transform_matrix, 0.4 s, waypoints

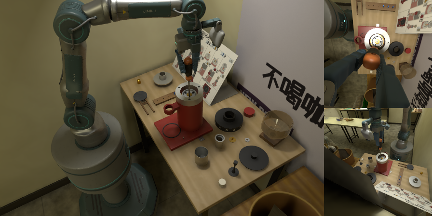R 511 -101 377, 1 1 -100, 99 -11 1, 31. Base. Camera 206 -814 980, 15 67 -73, 94 -32 -10
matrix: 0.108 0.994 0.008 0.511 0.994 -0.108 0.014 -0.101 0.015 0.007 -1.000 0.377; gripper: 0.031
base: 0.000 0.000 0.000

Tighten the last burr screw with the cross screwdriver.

matrix: 0.480 0.877 0.010 0.506 0.877 -0.480 0.010 -0.106 0.014 0.004 -1.000 0.376; gripper: 0.021
